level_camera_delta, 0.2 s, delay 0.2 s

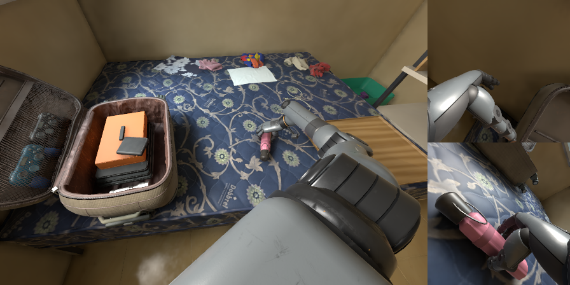R 291 691 615, 5 99 16, -97 1 23, 49, tips 17 11 124, 26 77 125, 6 76 125, -15 75 121. L -680 389 31, -45 41 79, 70 -39 60, 96, tips 17 13 122, 29 -106 123, 6 -107 125, -18 -107 121. Base. Head -38 50. Camera 723, 0 77 64, 100 0 0

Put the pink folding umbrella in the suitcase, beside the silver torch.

R500494500500500500482t502532494i499485497m500492498r500496500 L500500500 B500500500 E500500
